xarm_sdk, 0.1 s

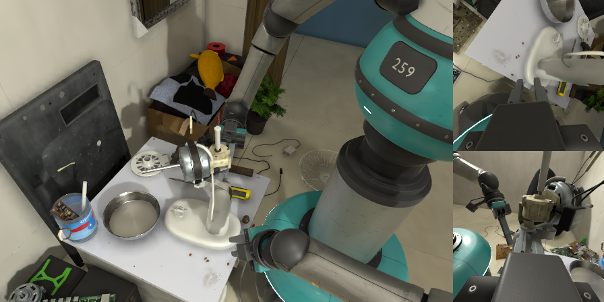R 220 -213 211, 55 83 -6, 84 -55 -1, 8. L 238 -75 106, 12 -56 -82, -13 -83 54, 20. Camera 431 223 752, -32 -64 -70, -92 40 6
right.set_servo_cartesian([220.4, -213.5, 210.9, -173.5, -86.5, 50.3])
right.set_gripper_position(83)
left.set_servo_cartesian([238.2, -74.7, 106.3, 146.6, -9.9, -2.5])
left.set_gripper_position(209)

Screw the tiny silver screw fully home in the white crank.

right.set_servo_cartesian([221.6, -214.1, 210.9, -177.6, -86.3, 60.8])
right.set_gripper_position(0)
